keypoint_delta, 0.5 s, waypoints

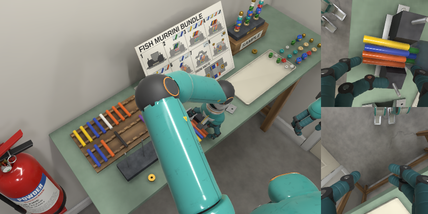R 470 768 449, 0 100 0, -99 0 -11, 50, tips 0 -34 146, 12 33 147, -12 33 147. L 164 882 518, -7 99 7, -72 -10 69, 65, tips 0 75 145, 12 -31 147, -12 15 123. Base. Camera 933, 0 82 57, 100 0 0

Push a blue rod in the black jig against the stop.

R500500500505500500496500499t500500500i500500500m500500500 L533506448446433566425499589t500498501i500500500m500500500 B500500500
